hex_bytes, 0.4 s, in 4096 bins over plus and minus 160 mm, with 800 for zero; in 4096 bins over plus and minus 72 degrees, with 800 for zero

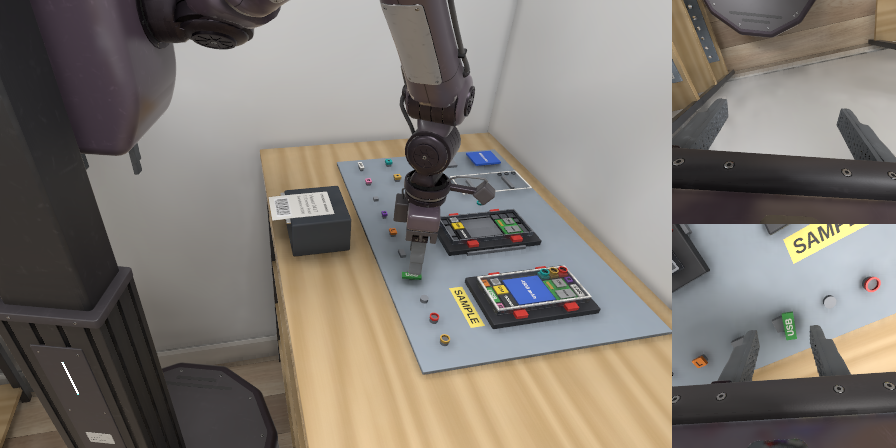R 149 530 623, 1 100 0, -17 0 -99, 50. L -481 537 916, 0 100 0, -100 0 9, 110. Base. Camera 588, 1 60 80, 100 -2 0

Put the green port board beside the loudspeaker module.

7DB84683B8018017BB8AF7FC7FE801800800800000800800800
